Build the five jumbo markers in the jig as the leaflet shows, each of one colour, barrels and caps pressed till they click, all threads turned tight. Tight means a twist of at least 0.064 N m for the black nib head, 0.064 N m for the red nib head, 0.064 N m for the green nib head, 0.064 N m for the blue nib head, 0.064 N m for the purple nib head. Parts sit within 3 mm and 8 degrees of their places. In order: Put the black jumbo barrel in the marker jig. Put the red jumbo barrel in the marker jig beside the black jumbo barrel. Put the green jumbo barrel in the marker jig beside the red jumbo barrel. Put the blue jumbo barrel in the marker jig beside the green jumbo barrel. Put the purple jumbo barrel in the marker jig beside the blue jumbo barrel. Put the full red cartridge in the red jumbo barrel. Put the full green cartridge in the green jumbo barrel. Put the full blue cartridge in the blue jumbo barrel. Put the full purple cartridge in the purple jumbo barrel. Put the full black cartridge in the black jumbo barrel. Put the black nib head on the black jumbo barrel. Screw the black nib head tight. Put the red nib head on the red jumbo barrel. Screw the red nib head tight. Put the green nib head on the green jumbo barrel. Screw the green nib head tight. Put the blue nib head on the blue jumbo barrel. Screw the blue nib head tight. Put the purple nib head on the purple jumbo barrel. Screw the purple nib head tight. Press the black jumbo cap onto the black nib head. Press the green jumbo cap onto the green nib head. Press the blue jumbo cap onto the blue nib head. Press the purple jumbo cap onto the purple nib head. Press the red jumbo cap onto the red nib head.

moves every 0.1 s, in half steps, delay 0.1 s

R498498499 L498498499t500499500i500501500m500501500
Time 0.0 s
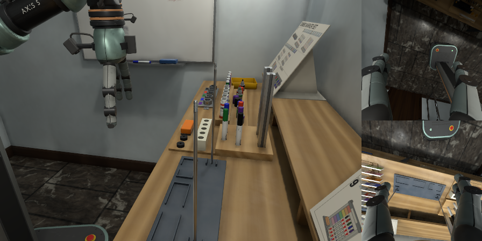C524 R470542366500600500493500600126t500425646i512574647m488574647e395509361 L436534517500600500506500400126t500575645i512426647m488426647e361476544

R480508496 L512504508500514500500t500491500i500509500m500509500
R453520494 L536514520500536500500t500488500i500512500m500512500
R428530492 L556526524501554498500t500489500i500511500m500511500
R416532491 L568534521501564498500t500492500i500511500m500511500
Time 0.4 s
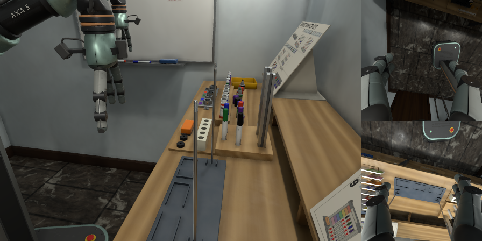C524 R464545365500600500493500600126t500425646i512574647m488574647e390510360 L442536520500600500488500401112t500565646i512436647m488436647e363480541

R407528489 L578536511500570500500t500493500i500511500m500511500
R398520490 L586536494500576500500t500494500i500511500m500511500
R394514489 L589534478501578498500t500494500i500511500m500511500
R396506490 L584526466504578498500t500494500i500511500m500511500
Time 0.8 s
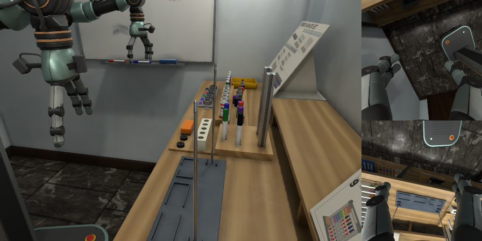C524 R443550364500600500493500600126t500425646i512574647m488574647e369510358 L459544521500600499439499420091t500557646i512448647m488448647e378497524

R406500491 L573518460504570498500t500493500i500511500m500511500
R419498494 L560512459501558498500t500492500i500512500m500511500
R444500495 L539506470501540498500t500491500i500512500m500512500
R473500498 L517500486501518498500t500491500i500512500m500512500
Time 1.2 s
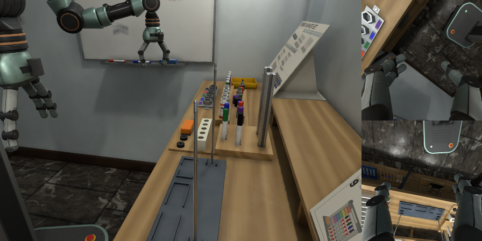C524 R424551362500600500493500600126t500425646i512574647m488574647e347504356 L474548514500600500410499457070t500549646i512462647m488461647e395502507

Lt500491500i500512500m500512500
Lt500491500i500507500m500507500
L497498500500500500500t500489500i500506500m500506500
Lt500488500i500504500m500504500
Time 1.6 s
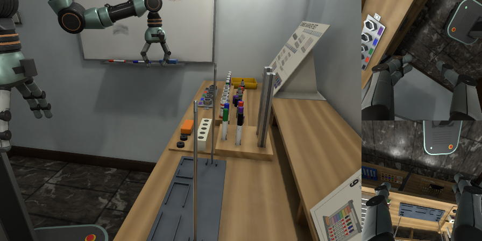C524 R423551362500600500493500600126t500425646i512574647m488574647e344502355 L476549513500600500408500461048t500538646i512473647m488473647e398502504

Lt500488500 B500502498
L498498499t500493498i500507498m500507498 B501508492
Lt500497500i500501500m500501500 B504519482
Lt500498500 B506530471
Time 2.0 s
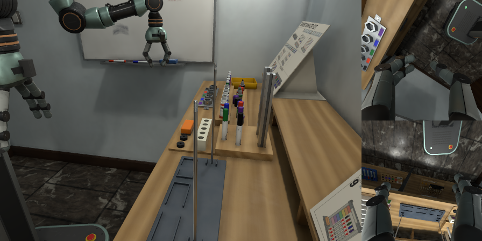C524 R422551362500600500495500600126t500425646i512574647m488574647e343502357 L477548512500600500407500463030t500526645i512479646m488479646e398502505

B508539461
Lm500499500 B510547453
Li500499500 B512555445
B513560439
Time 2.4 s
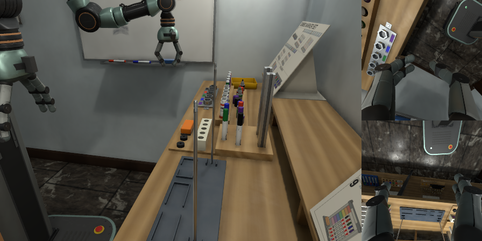C524 R418551373500600500507500600126t500425646i512574647m488574647e340503375 L491548515500600500403500474030t500524646i512478647m488477647e410502516

B514563436
B515566433
B516567432
B516565434
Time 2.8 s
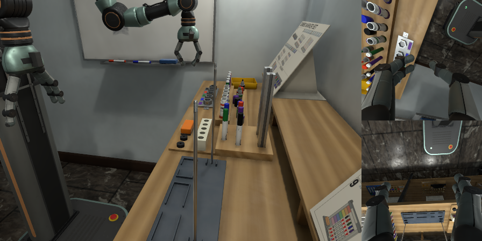C524 R413551390500600500527500596126t500425646i512574647m488574647e337502406 L513548515500600500400500494030t500524646i512477647m488477647e433502532

B514561439
B513556443
B511552447
B509544455
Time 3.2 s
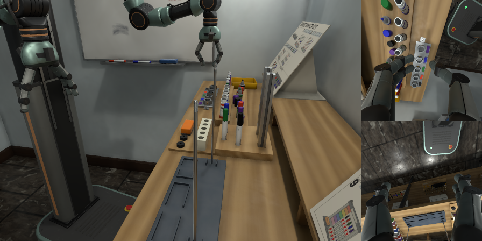C524 R413551408500600500544500590126t500425646i512574647m488574647e340502437 L534549512500600500401500512030t500524646i512477647m488477647e459502542

B507535464
B505526474
B503516484
hold
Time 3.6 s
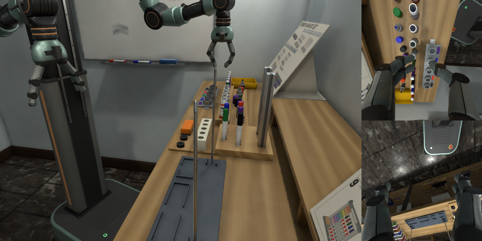C524 R414551417500600500552500585126t500425646i512574647m488574647e345502455 L545549509500600500402500522030t500524646i512477647m488477647e475502546

hold
hold
hold
hold
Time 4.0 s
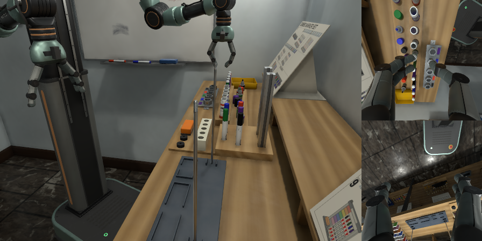C524 R413551416500600500553500585126t500425646i512574647m488574647e345502456 L544548507500600500403500522030t500524646i512477647m488477647e476502547

hold
hold
hold
hold
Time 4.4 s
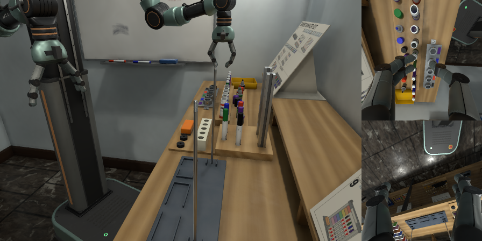C524 R414551416500600500553500585126t500425646i512574647m488574647e346502457 L545549508500600500403500522030t500524646i512477647m488477647e476502547

hold
L506522490
L517550480500500497500
L521566476498500496500
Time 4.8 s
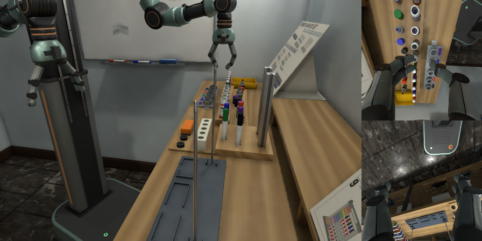C524 R413551416500600500553500585126t500425646i512574647m488574647e346502457 L546552506500600500403500522030t500524646i512477647m488477647e476502545

L517570477498500496500
L510560485
L504544493500502494500
L500524497
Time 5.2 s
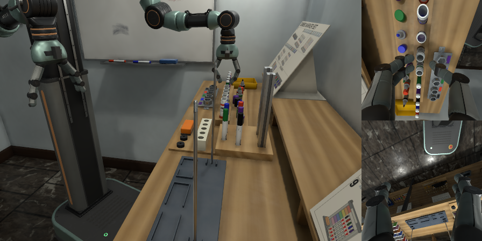C524 R414551416500600500553500585126t500425646i512574647m488574647e346502457 L550566502502600500403502522030t500524646i512477647m488477647e477502539

hold
hold
hold
hold
L497498500
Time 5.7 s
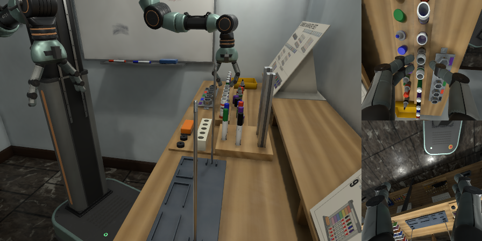C524 R414551416500600500553500585126t500425646i512574647m488574647e346502457 L550568502504600499403504523030t500524646i512477647m488477647e477502538

hold
L496496502
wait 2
L497498500
hold
L499508502t500494500i500505500m500505500
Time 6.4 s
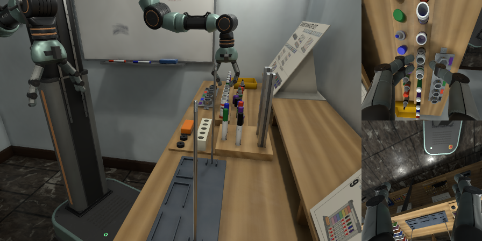C524 R413551416500600500553500585126t500425646i512574647m488574647e346502457 L549568502504600499403504523030t500524646i512477647m488477647e476502538

L500526503
L500532503t500494500i500505500m500505500
L502522501t500494500i500506500m500505500
L500512500t500494500i500505500m500505500
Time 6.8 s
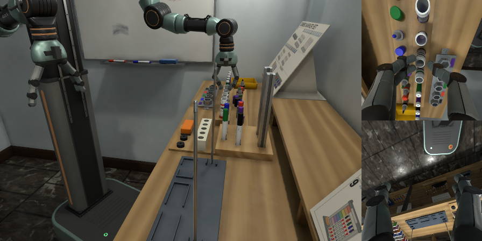C524 R413551416500600500553500585126t500425646i512574647m488574647e346502457 L549573502503600500403503523020t500519646i512481647m488481647e477502537

Lt500494500i500506500m500505500
Lt500499500i500501500m500501500
Lt500494497i500504498m500504498
Lt500489495i500508497m500507497
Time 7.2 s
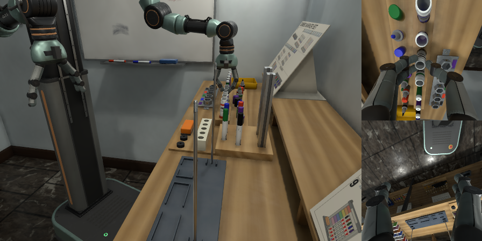C524 R413551416500600500553500585126t500425646i512574647m488574647e346502457 L550574502504600499403504523014t500515646i512485647m488484647e477502537

Lt500486494i500511496m500510496
hold
Lm500510496
hold
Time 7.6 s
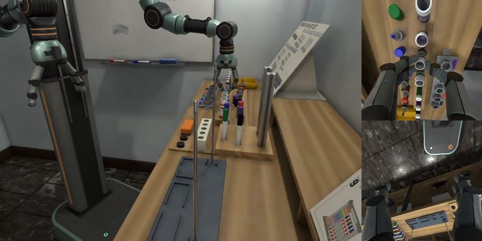C524 R414551416500600500553500585126t500425646i512574647m488574647e346502457 L550575502504600499403504523011t500513645i512486647m488485646e477502537

L499484502
L499458502
L493434502
L483420504
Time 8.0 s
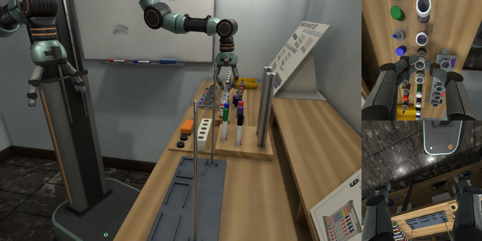C524 R414551416500600500553500585126t500425646i512574647m488574647e346502457 L550571502504600499403504523011t500513645i512486647m488485646e477502538

L465428517
L442452537
L444480563
L472498586
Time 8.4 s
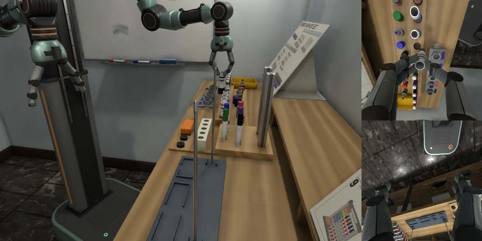C524 R414551416500600500553500585126t500425646i512574647m488574647e346502457 L543557506504600499403504523011t500513645i512486647m488485646e471504546

L494508600
L508512601
L511512601
L510510600499498502500
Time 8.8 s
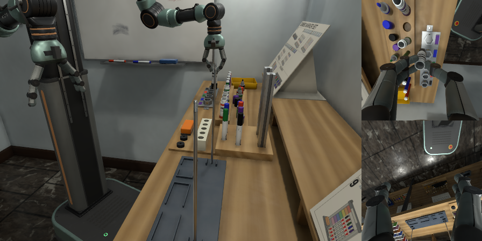C524 R413551416500600500553500585126t500425646i512574647m488574647e346503457 L540558526504600499403504523011t500513645i512486647m488485646e469500567

L508508599
L508506601500500500500
L507508600
L507508600
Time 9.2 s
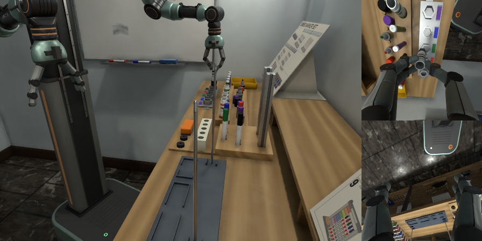C524 R414551416500600500553500585126t500425646i512574647m488574647e346503457 L542560548503600499403503523011t500513645i512486647m488485646e471490585

L508510596
L508510583
L506514568
L501518545
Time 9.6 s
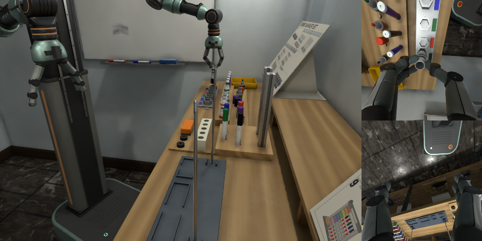C524 R414551417500600500553500585126t500425646i512574647m488574647e346503457 L544563568503600499403503523011t500513645i512486647m488485646e472479596

L499516526
hold
L499500502
hold
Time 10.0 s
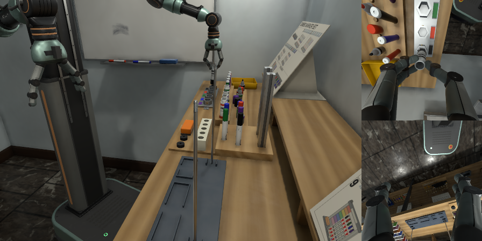C524 R414551416500600500553500585126t500425646i512574647m488574647e346503457 L545566575503600499403503523011t500513645i512486647m488485646e472478597

hold
L500502497501494498500
L501510496501490498500
L500518497
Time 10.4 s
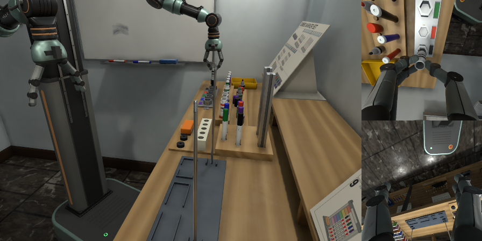C524 R414551416500600500553500585126t500425646i512574647m488574647e346503457 L545567575503600499402504520011t500513645i512486647m488485646e472479596

L497522497500498500500
L496522499
L496524502
L495524503
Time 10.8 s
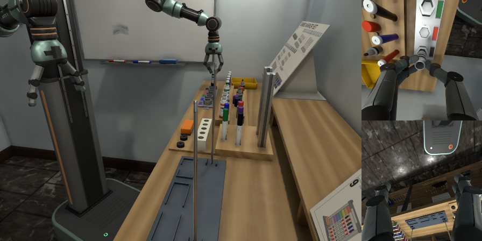C524 R413551416500600500553500585126t500425646i512574647m488574647e346502457 L545572575503600499402504518011t500513645i512486647m488485646e472482593

L493522502
L493520502
L496516502
hold
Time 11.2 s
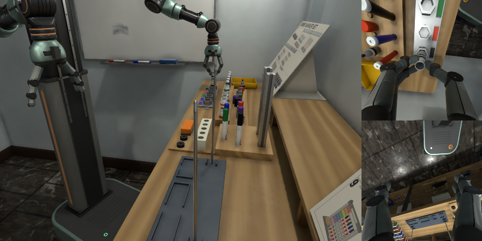C524 R413551416500600500553500585126t500425646i512574647m488574647e346502457 L545574575504600499402504519010t500513645i512487646m488485645e472484591

hold
L496508502t500494498i500505499m500505499
L496504502t500501500i500501500m500501500
L496502502t500502500i500499500m500499500
L496496502t500502500i500497500m500497500
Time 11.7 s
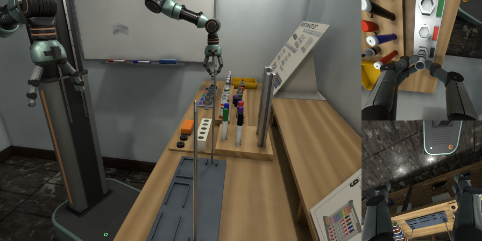C524 R413551416500600500553500585126t500425646i512574647m488574647e346503457 L545574575504600499402504518012t500515646i512486646m488485646e472484592

L496470502t500503500i500496500m500496500
L497442495t500508500i500492500m500492500
L497436461i500492500m500492500
L494454424i500495500m500496500
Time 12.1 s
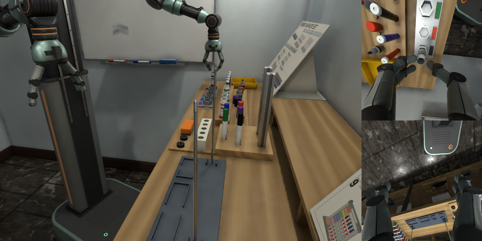C524 R414551416500600500553500585126t500425646i512574647m488574647e346503457 L545566574504600500402504518023t500520646i512481646m488479646e472480596

L495474401m500499501
L495494391500502500500
L495502388
L493502387
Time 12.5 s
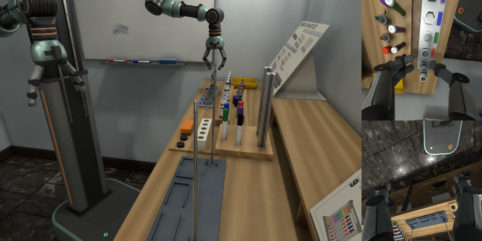C524 R414551416500600500553500585126t500425646i512574647m488574647e346503457 L544562553504600499402504519030t500524646i512477646m488476647e472486589

L492502389500502500500
L492502389
L494502390
L495502385
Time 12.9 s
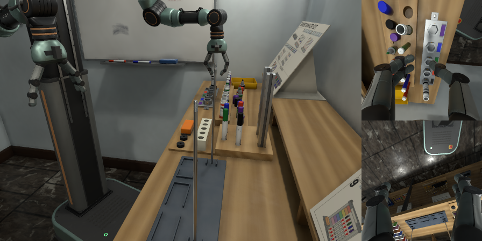C524 R414551416500600500553500585126t500425646i512574647m488574647e346503457 L543563529503600499402503520030t500524646i512477646m488477647e471499569

L494502390500502500500
L492502389
L492502391
L494502390
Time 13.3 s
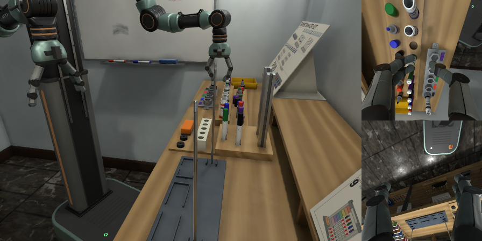C524 R414551416500600500553500585126t500425646i512574647m488574647e346503457 L543564504503600499402503521030t500524646i512477646m488477647e471504546

L492502391500502500500
L492502391
L494502398
L494506411
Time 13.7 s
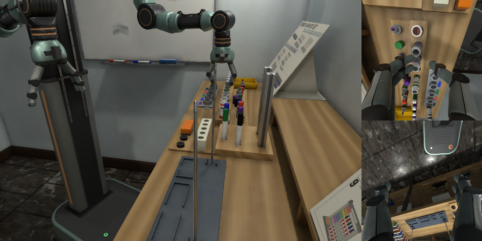C524 R413551416500600500553500585126t500425646i512574647m488574647e346502457 L542565480503600499402503522030t500524646i512477646m488477647e472502524

L495512435500502497500
L495516456
L497512479
hold
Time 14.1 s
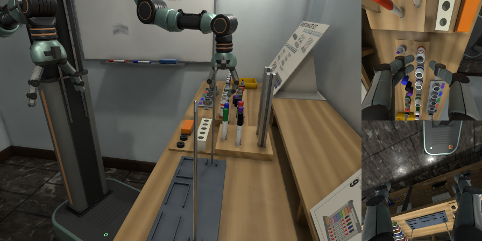C524 R413551416500600500553500585126t500425646i512574647m488574647e346502457 L541568467504600500403503523030t500524646i512477646m488477647e474498513

hold
hold
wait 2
L500498503
hold
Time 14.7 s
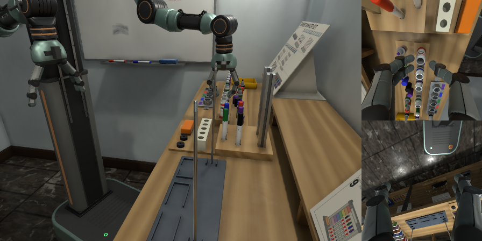C524 R413551416500600500553500585126t500425646i512574647m488574647e346502457 L541568467504600500403504523030t500524646i512477646m488477647e474497512

hold
hold
L500516503t500495500i500504500m500506500
L502532504
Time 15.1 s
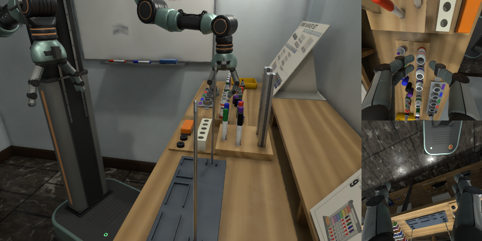C524 R413551416500600500553500585126t500425646i512574647m488574647e346502457 L541569467504600499403504523030t500524646i512477646m488477647e474497512

L500530506t500495500i500504500m500506500
L500516503t500495500i500504500m500506500
L497508500t500495500i500504500m500506500
Lt500495500i500504500m500506500
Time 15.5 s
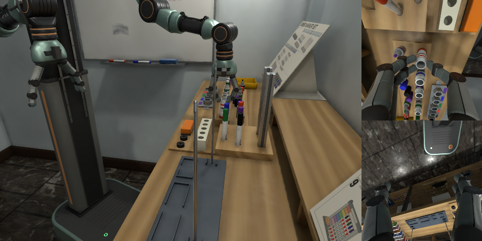C524 R414551416500600500553500585126t500425646i512574647m488574647e346502457 L542575468504600500403504523017t500517646i512482646m488484647e476496512

Lt500499500i500504500m500501499
Lt500499499i500501500m500502499
Lt500494498i500503499m500505498
Lt500489495i500506497m500509497
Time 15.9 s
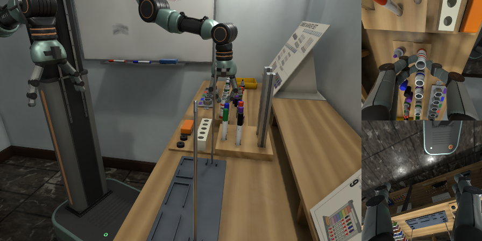C524 R413551416500600500553500585126t500425646i512574647m488574647e346502457 L542575467504600500403504523014t500516646i512484647m488486647e476496512

Lt500489496m500508497
hold
L499494502t500491497i500506498
L499468502m500507498
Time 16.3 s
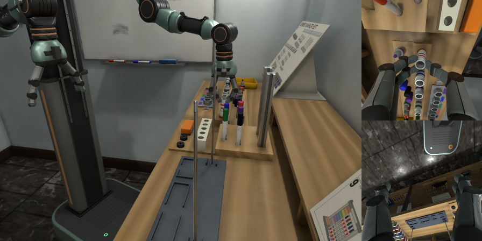C524 R413551416500600500553500585126t500425646i512574647m488574647e346502457 L542575467504600500403504523011t500514645i512484646m488487646e476496512

L496440502
L482420506
L466418513t500491496i500508497m500508497
L449442538t500489496i500509497m500509497
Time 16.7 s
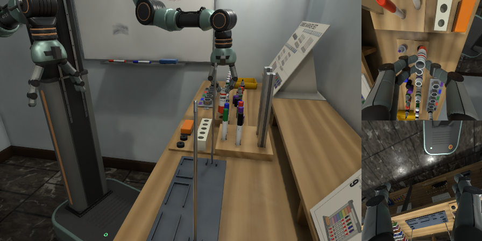C524 R414551416500600500553500585126t500425646i512574647m488574647e346502457 L539562468504600499403504523011t500514645i512484646m488487647e472499513

L446474567500500503500t500488495i500510497m500510496
L468496591
L496506607
L514510611
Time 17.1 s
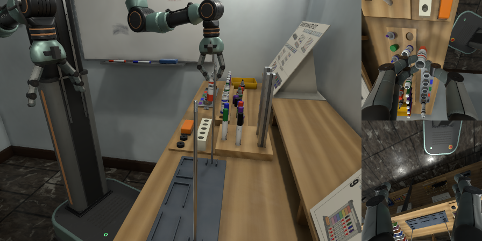C524 R413551416500600500553500585126t500425646i512574647m488574647e346502457 L531557483504600499403504522010t500514645i512485646m488488647e462506523

L516510611
L514508611
L512506607
L514508611
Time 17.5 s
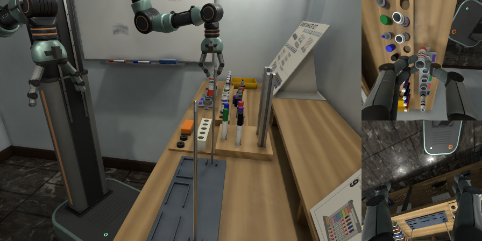C524 R414551416500600500553500585126t500425646i512574647m488574647e346503457 L535559507503600499403503523010t500514645i512485646m488488646e464507545

L513508608
L513508608
L514508611
L514508611
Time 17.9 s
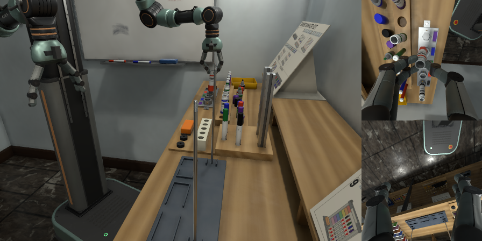C524 R414551416500600500553500585126t500425646i512574647m488574647e346502457 L538561530503600499403503523010t500514645i512485646m488488646e467501569

L513506608
L512508597
L509510586
L505516565
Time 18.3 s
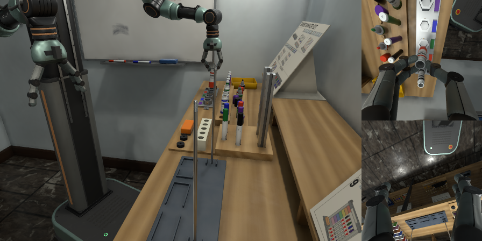C524 R414551416500600500553500585126t500425646i512574647m488574647e346503457 L541564553503600499403503523010t500514645i512485646m488488646e470489587

L504518542
L502512520
L499502504501500498500
hold
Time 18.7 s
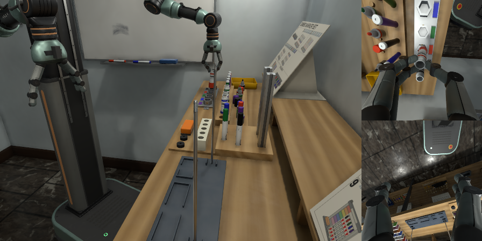C524 R414551416500600500553500585126t500425646i512574647m488574647e346503457 L542567561503600499403503523010t500514645i512485646m488488646e470485591

hold
hold
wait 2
L497498497
hold
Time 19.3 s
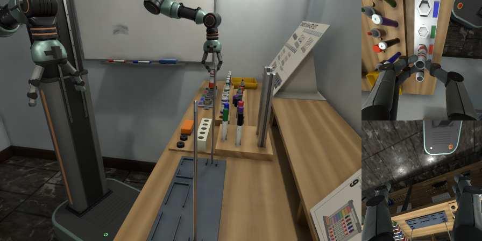C524 R414551416500600500553500585126t500425646i512574647m488574647e346503457 L542567561503600500403503523010t500514645i512485646m488488646e470485591

L497496497
Li500510496m500509497
hold
L500500503500504500500
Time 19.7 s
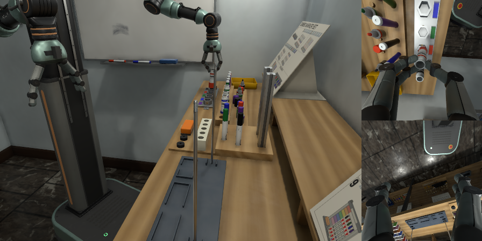C524 R414551416500600500553500585126t500425646i512574647m488574647e346503457 L542567560503600500403503523010t500514645i512485646m488488647e470485591

L506504505500512500500
L506512505500512500500
L500520503
L496524499500502500500
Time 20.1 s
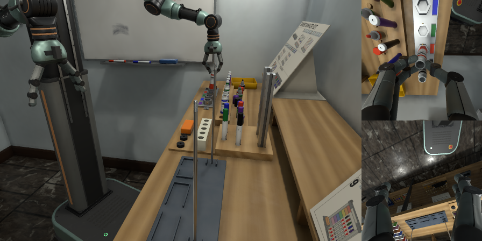C524 R414551416500600500553500585126t500425646i512574647m488574647e346503457 L543569562503600499404503529010t500514645i512485646m488488647e470486590

L493524496
L491524498
L493522499
L492522501
